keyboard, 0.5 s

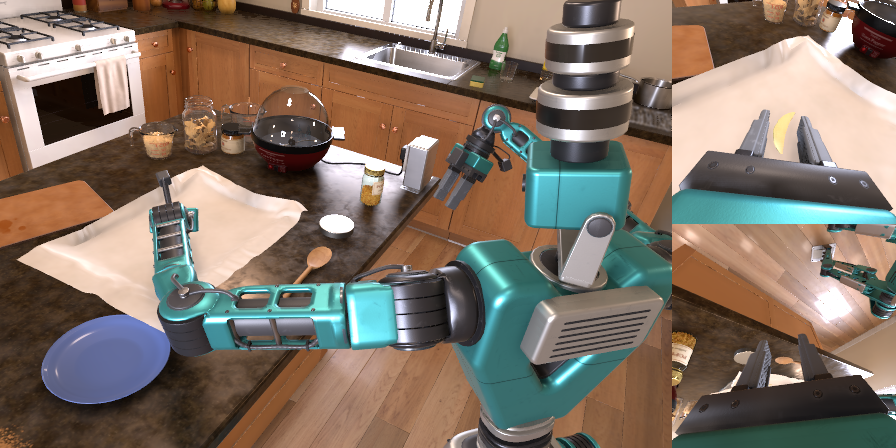R 310 557 1043, -39 89 -23, 36 -8 -93, 40. L -300 642 992, -18 53 83, 98 0 21, 40. Camera 700, 5 53 85, 100 -9 0

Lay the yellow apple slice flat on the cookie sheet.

L> d8 r50 s35 k14 l3
